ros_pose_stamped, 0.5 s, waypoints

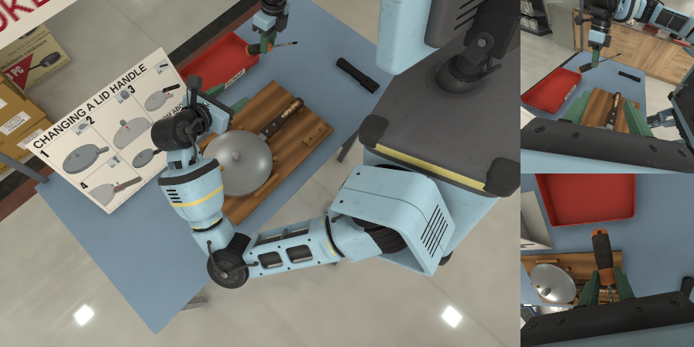R 524 -105 172, 0 17 -99, -5 -98 -17, 26. L 466 144 268, -1 -90 -44, -100 1 1, 60. Base. Camera 147 487 952, 20 -29 -94, -83 -56 0
right_pose: {position: {x: 0.5242, y: -0.1050, z: 0.1720}, orientation: {x: -0.996, y: 0.024, z: 0.001, w: 0.085}}
right_gripper: {position: 0.0264}
left_pose: {position: {x: 0.4661, y: 0.1438, z: 0.2678}, orientation: {x: 0.601, y: -0.601, z: 0.369, w: 0.376}}
left_gripper: {position: 0.0596}
base: {forward: 0.0000, left: 0.0000, turn_left: 0.000}

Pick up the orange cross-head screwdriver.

right_pose: {position: {x: 0.5051, y: -0.0393, z: 0.2023}, orientation: {x: -0.939, y: -0.242, z: -0.056, w: 0.240}}
right_gripper: {position: 0.0000}
left_pose: {position: {x: 0.4660, y: 0.1438, z: 0.2680}, orientation: {x: 0.601, y: -0.601, z: 0.369, w: 0.376}}
base: {forward: -0.0002, left: 0.0001, turn_left: 0.000}
